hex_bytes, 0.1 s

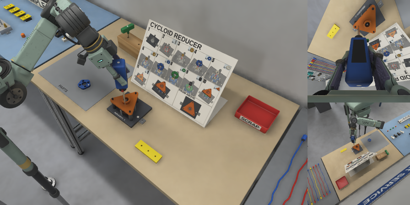R -120 580 602, 43 90 5, -8 -1 100, 41. Base. Camera 831, -1 77 64, 100 2 0

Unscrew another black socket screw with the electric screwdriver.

8037D884F8047FE818BBF800800800
